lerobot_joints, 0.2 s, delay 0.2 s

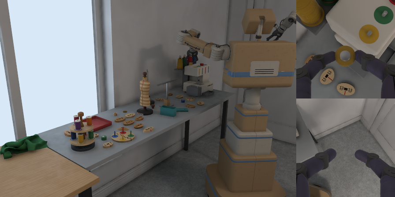R joints 149 54 -110 106 -71 12 -139, 489 -323 481, 68 18 -71, 26 -97 0, 28, tips 0 -23 146, 0 22 147. L joints 117 48 -106 95 -68 -4 -138, 543 341 298, 53 -5 -85, -9 -100 0, 25, tips 0 20 145, 0 -21 146. Torso joints 485. Base. Camera -1845 875 721, 95 -6 -30, -7 -100 0
{"right_j1.pos": 148.7, "right_j2.pos": 54.2, "right_j3.pos": -110.1, "right_j4.pos": 105.7, "right_j5.pos": -70.8, "right_j6.pos": 11.6, "right_j7.pos": -138.6, "right_grip.pos": 22, "right_thumb_x.pos": 0.0, "right_thumb_y.pos": -22.7, "right_thumb_z.pos": 146.0, "right_index_x.pos": 0.0, "right_index_y.pos": 22.2, "right_index_z.pos": 146.9, "left_j1.pos": 117.3, "left_j2.pos": 48.2, "left_j3.pos": -106.1, "left_j4.pos": 95.3, "left_j5.pos": -67.7, "left_j6.pos": -4.3, "left_j7.pos": -137.8, "left_grip.pos": 20, "left_thumb_x.pos": 0.0, "left_thumb_y.pos": 20.5, "left_thumb_z.pos": 145.3, "left_index_x.pos": 0.0, "left_index_y.pos": -21.0, "left_index_z.pos": 146.0, "t1.pos": 485.1, "forward.pos": 0.0, "left.pos": 0.0, "turn_left.pos": 0.0}

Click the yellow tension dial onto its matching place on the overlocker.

{"right_j1.pos": 148.7, "right_j2.pos": 54.3, "right_j3.pos": -110.1, "right_j4.pos": 105.9, "right_j5.pos": -70.7, "right_j6.pos": 11.6, "right_j7.pos": -138.5, "right_grip.pos": 23, "right_thumb_x.pos": 0.0, "right_thumb_y.pos": -22.9, "right_thumb_z.pos": 146.5, "right_index_x.pos": 0.0, "right_index_y.pos": 22.1, "right_index_z.pos": 147.0, "left_j1.pos": 118.4, "left_j2.pos": 40.9, "left_j3.pos": -106.0, "left_j4.pos": 93.8, "left_j5.pos": -68.0, "left_j6.pos": -2.6, "left_j7.pos": -134.2, "left_grip.pos": 8, "left_thumb_x.pos": 0.0, "left_thumb_y.pos": -0.3, "left_thumb_z.pos": 136.5, "left_index_x.pos": 0.0, "left_index_y.pos": 9.8, "left_index_z.pos": 132.1, "t1.pos": 485.7, "forward.pos": 0.0, "left.pos": 0.0, "turn_left.pos": 0.0}
